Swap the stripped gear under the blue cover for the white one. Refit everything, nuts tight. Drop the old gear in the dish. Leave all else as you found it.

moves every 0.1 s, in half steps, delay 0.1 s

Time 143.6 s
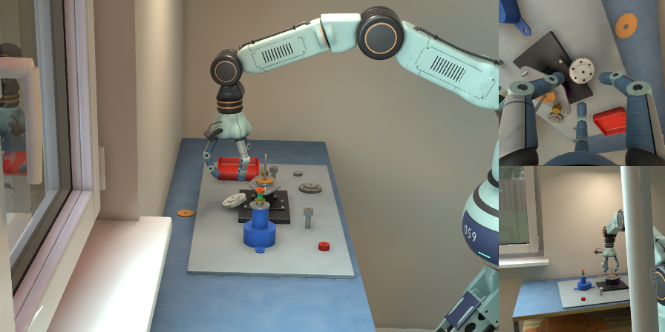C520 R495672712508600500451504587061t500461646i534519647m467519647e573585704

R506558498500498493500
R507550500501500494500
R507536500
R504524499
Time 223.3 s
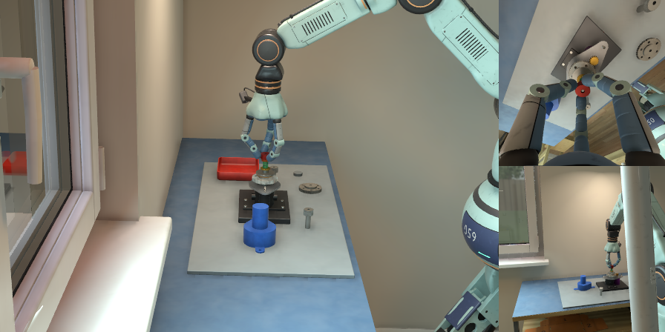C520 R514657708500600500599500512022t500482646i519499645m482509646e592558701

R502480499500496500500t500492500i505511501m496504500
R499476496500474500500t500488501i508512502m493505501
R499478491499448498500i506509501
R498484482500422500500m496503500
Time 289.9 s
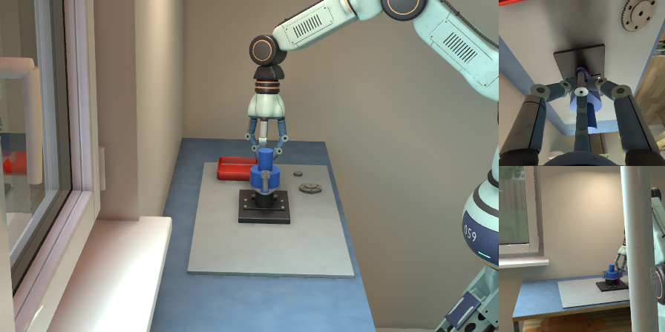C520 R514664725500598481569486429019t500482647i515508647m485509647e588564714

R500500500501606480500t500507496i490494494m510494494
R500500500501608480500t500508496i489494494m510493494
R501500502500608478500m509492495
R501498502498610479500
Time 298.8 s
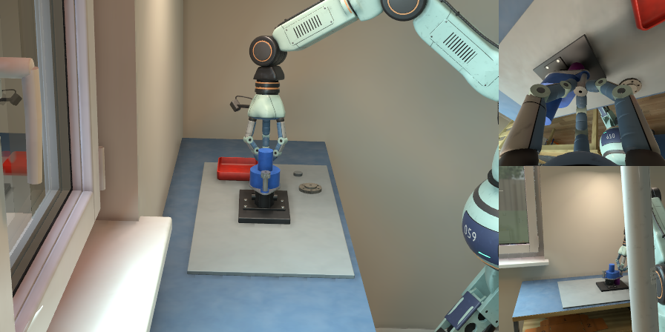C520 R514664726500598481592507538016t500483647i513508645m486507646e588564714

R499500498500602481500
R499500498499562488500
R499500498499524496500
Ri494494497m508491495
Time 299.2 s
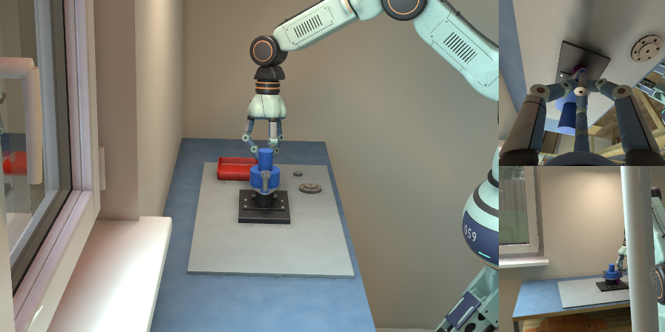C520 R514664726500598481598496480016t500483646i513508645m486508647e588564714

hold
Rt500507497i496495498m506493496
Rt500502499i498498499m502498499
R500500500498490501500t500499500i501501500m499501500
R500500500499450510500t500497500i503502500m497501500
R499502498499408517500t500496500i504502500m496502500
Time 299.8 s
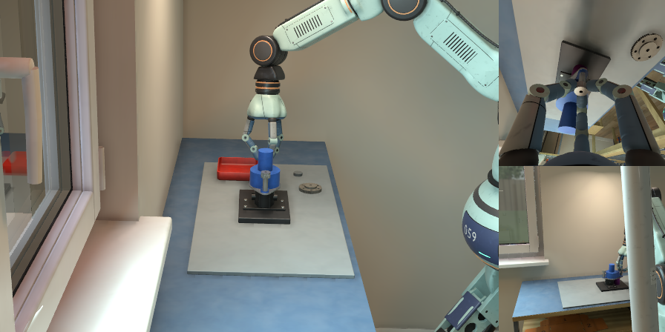C520 R514664726500598481598497482018t500482647i513509645m485508647e588564714

R499500498500390522500
R500500500500386522500m496502500
R501500502500386522500t500499500i502500501
R500500500500384522500t500499500i502500501m499501500
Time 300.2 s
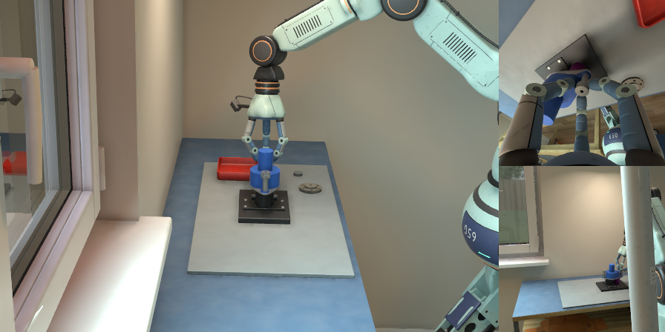C520 R514664725500598481577512563027t500478647i517511645m481510647e588564714

R500500500500384522500
R500500500500384522500t500499500
R500500500498384523500i501501501
R500500500498384523500
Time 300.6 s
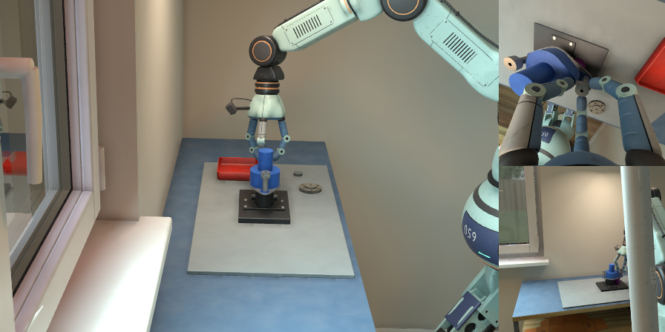C520 R514664725500598481500519598029t500477647i519511646m480511647e588564714

R501500502500384522500
R500500500501384523500
R500500500500384522500
R500500500500384522500
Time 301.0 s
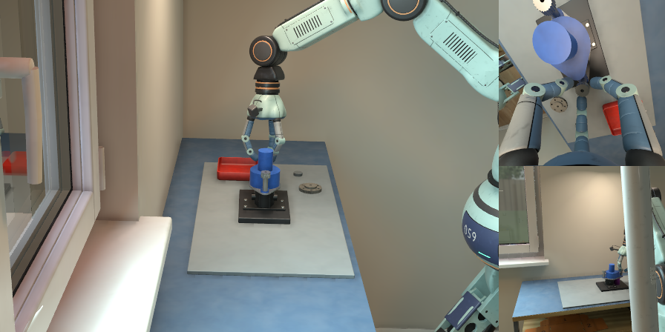C520 R514664725500598481431513571030t500477647i520512647m480511647e588564714

R500500500500386522500
R500500500500384522500
R500500500500384522500
R500500500500384522500
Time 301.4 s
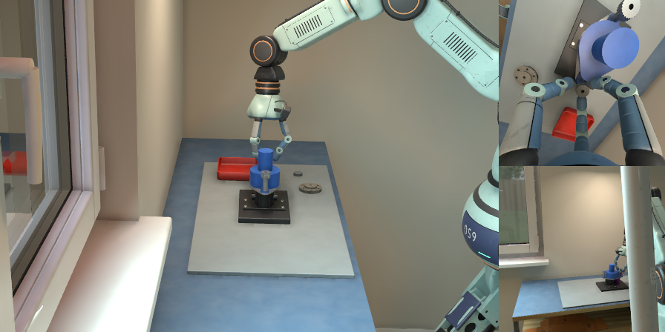C520 R514664725500598481400498493030t500477647i520512647m480511647e588564714

R500500500500384522500
R500500500500384522500
R500500500500384522500
R500500500500386522500t500505500i495497500m505497500
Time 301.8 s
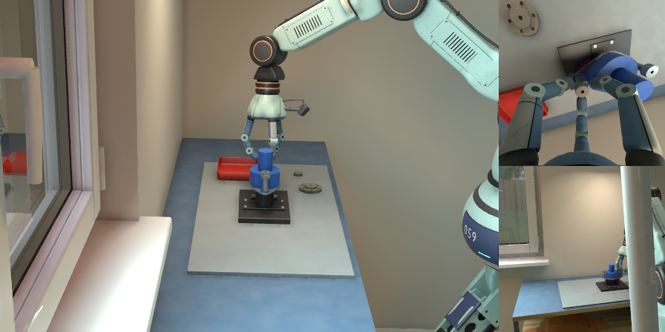C520 R514664725500598481451483414030t500477647i520512647m480511647e588564714

R500500500500384522500
R500500500500392522500t500505500i495496500m505497500
R500500500499432513500t500505500i496497499m505498499
R500500500499482503500t500503499i496497498m505498498
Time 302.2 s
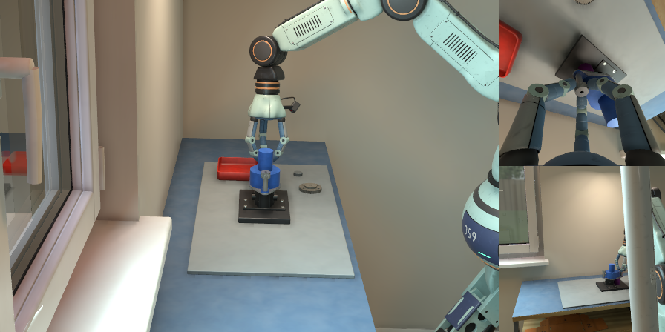C520 R514664725500598481529482406020t500482647i515509647m484508647e588564714

R500500500502544492500t500507496i491495494m511495494
R502500499501592483500t500508495i489493493m513494493
R502500499500612478500t500509496i488494494m513493493
R500498500500618478500t500510496i487494493m513493493
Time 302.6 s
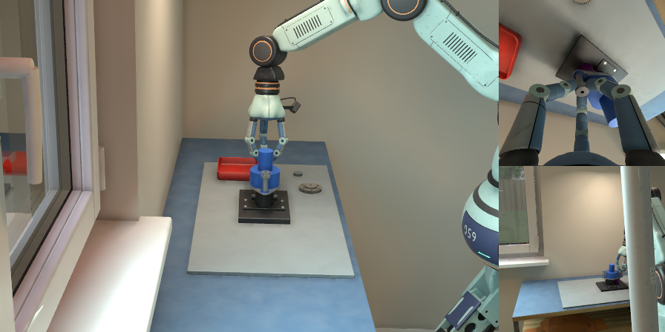C520 R514665725500598481500481402017t500483646i514507646m486508646e588564714

R502498499500614478500t500511495i485493492m515492492
R502498499500616478500i483492491m515491492
R502498499499616477500
R502498499499616477500m514491492
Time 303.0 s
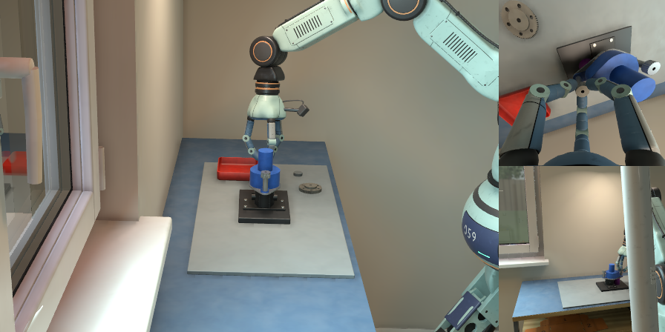C520 R514665726499598482416490447016t500484646i514507646m487508646e588564714

R502498499500614478500
R502498499500614478500t500511494i482494490
R502498499499616477500
R502498499497616478500
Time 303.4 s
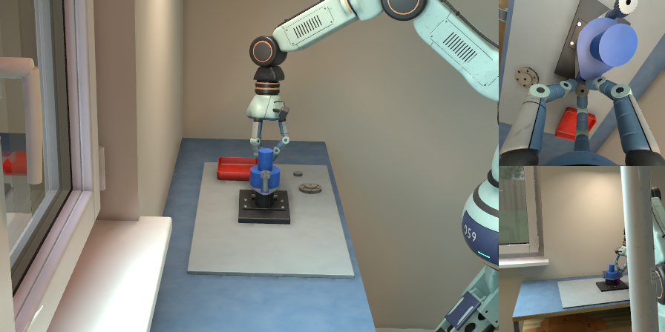C520 R514665726500598482402503519016t500483646i515506647m487508645e588564714

R502500499500616478500m512491493
R502500499500614478500
R501498497500616478500
R500498500497616478500i482496490m511490493
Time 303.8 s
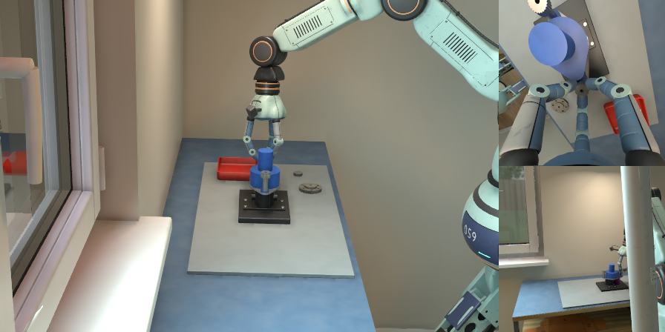C520 R514665726500598482451516586016t500483646i515506646m488508645e588564714

R500500500497616478500
R500500500499618477500
R502500499500616478500i481499492m510487493
R502500499500616478500
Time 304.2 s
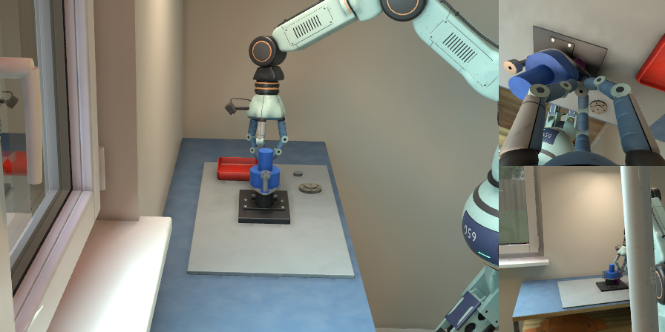C520 R514665726500598481546517587015t500484645i515503645m489511645e588564714

R502500499500618478500i481502493m509484493
R502500499499616477500i480504492m508483492
R502500499499616477500i480506493m508481492
R502500499500608478500
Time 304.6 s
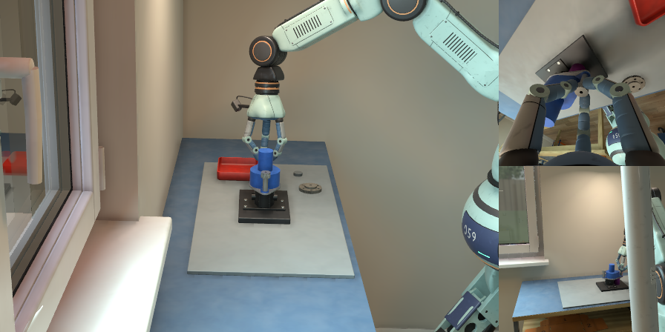C520 R514664726500598481595506531015t500484645i515502645m489512646e588564714

R503500498501568487500t501511495m507478491
R501498494499526496500
Rt501512494i485504494
hold
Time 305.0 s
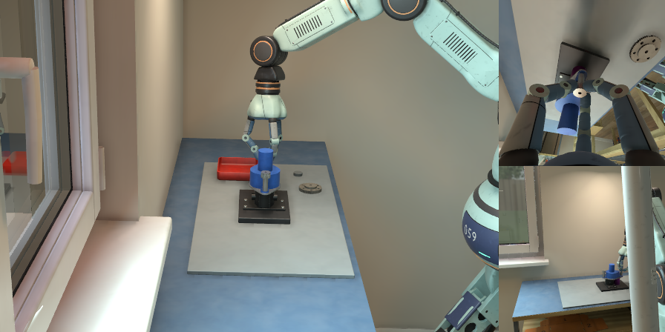C520 R514665726500598481598496480014t500484646i511504644m490513646e588564714

Rt501509496i490499496m507485493
Rt500503499i496501499m502495499
Rt500499500i501501500m499500500
Rt500497500i502502500m496501500
R499496496500498500500t500495500i503503500m494501500
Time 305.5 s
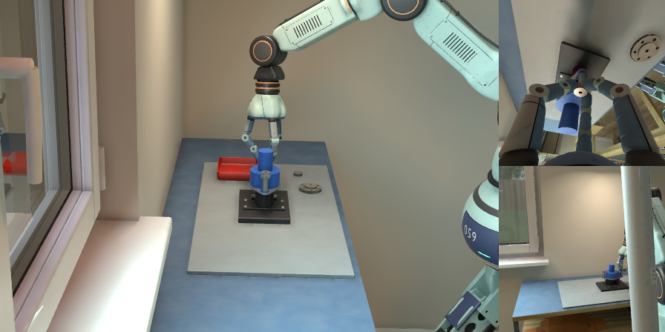C520 R514664726500598481598496480018t500482646i515504645m490515646e588564714

R500476500504490502500t500494500i505507500m491501500
R499454506508478504500i505508501m492498501
R500446514516456506500t500499501i504505501
R499450520523438506500m497497501
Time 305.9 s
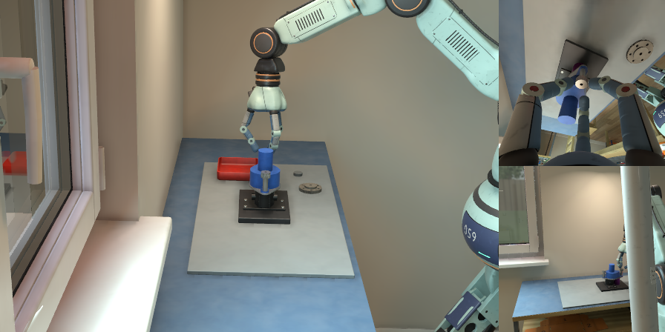C520 R514656727500599487600500498031t500476646i520512646m481513646e591560712

R498464518522440505500
R499476513516454502500
R500488507509476499500
R501496504504492499500
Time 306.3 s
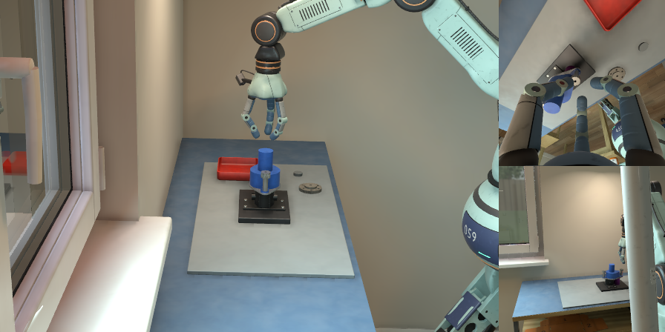C520 R514651730500600499595500530031t500477647i520512646m480512647e593558710

Rt500499500
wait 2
Rt500492502i507504503m493504502
Rt500474505i524513506m476513505
Rt500454503i540523503m460523503
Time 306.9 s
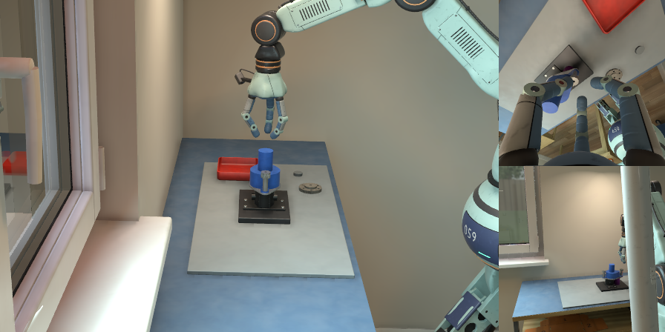C520 R514651731500600500595500532034t500475647i522513647m479513647e593558710

Rt500455498i542524497m458524497
Rt500470495i529517494m470517494
Rt500483495m485509495
hold
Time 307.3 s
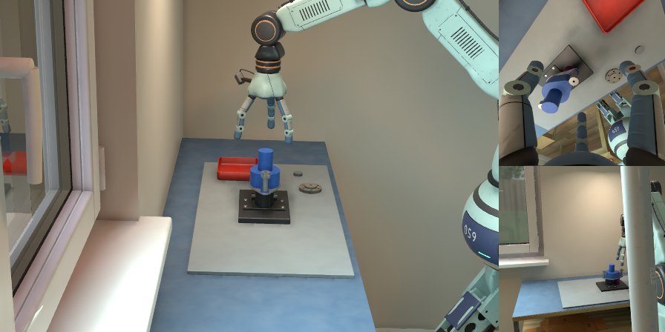C520 R514651731500600500595500532139t500423648i567539648m432539648e593558710

hold
Rt500499500i501501500
R502502499500498500500t500507501i494497500m505497500
R509506503500488500500t500514500i489494500m510494500
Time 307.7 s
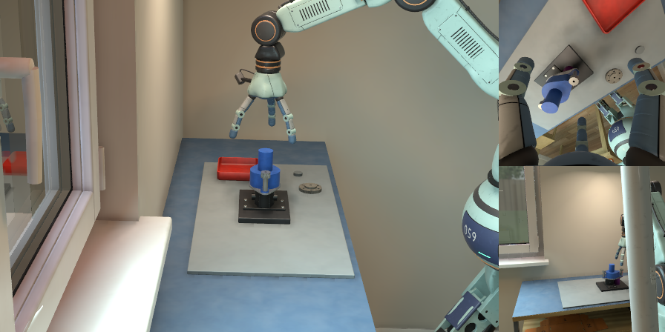C520 R514651731500600500595500532142t500417646i571541646m430541647e593558710

R520510508500478500500i490494500m510494500
R529514512500466500500t500509500i490494500m509495500
R536518515500456500500t500506500i490494500m510494500
R544522519499448498500t500505500i490494500m510494500
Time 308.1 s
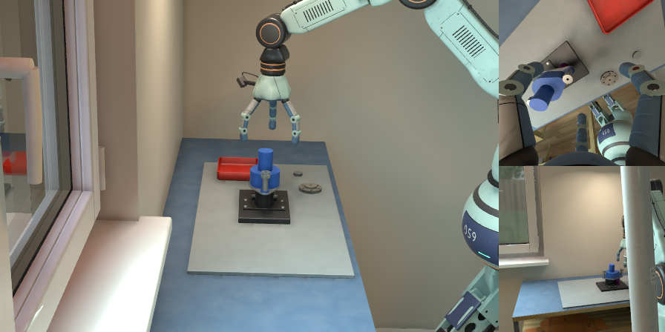C520 R518653732500600500589500546121t500431647i559534647m441534647e595556710

R549524520499442498500t500505500i490494500m509495500
R553528522500438500500t500507500i490494500m510494500
R553530522500436500500t500508500i490494500m510494500
R550530522500436500500t500509500i490494497m510494499
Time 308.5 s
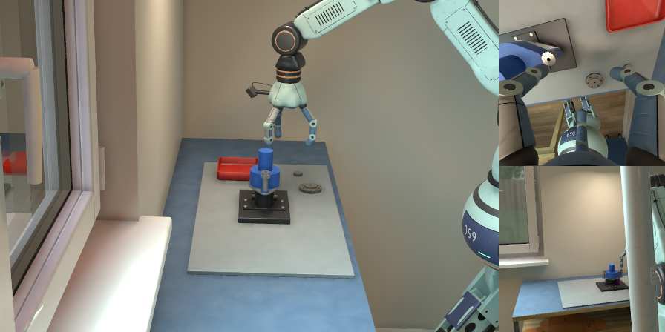C520 R528658736500600500562500578098t500438647i546527647m452528647e599552711

R547534520500436500500t500509500i490494493m510494495
R543540517500436500500t500509500i490494489m510494490
R540544517500436500500t500508500i491495489m511494487
R530546513502442499500t500511494i496498494m504498494
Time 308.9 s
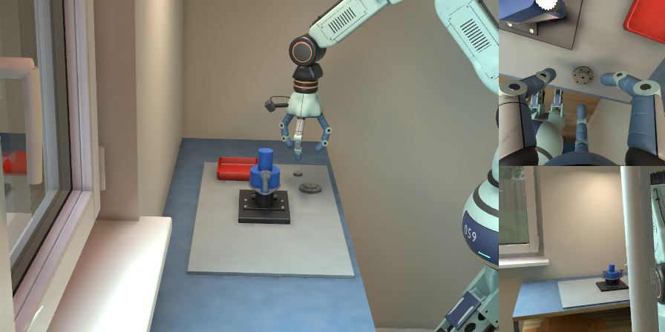C520 R539666741500600500519500598069t500449647i533519640m466520642e602550713

R521546510502450499500t500512490i497498496m504498495
R513544506499458498500t500512489
R508538502499466498500t500509494i498499498
R503528501500478500500t500504502i494497498m506497497
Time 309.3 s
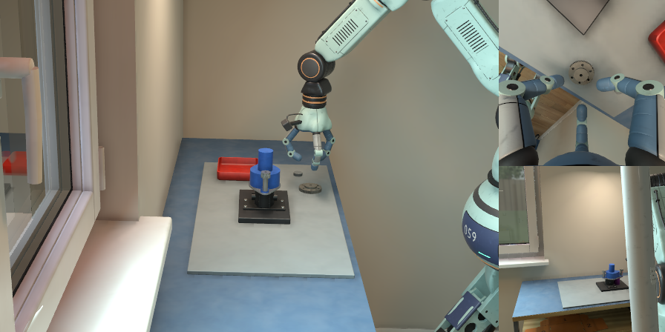C520 R544676743500600500480500598050t500464638i527516633m473516633e600553715

R502520499500486500500t500499501i500500501m500500499
R500510500t500501496i501500500m499500500
R500502500500498500500t500502496i498499499m502499499
Rt500500498i501501500m499501501
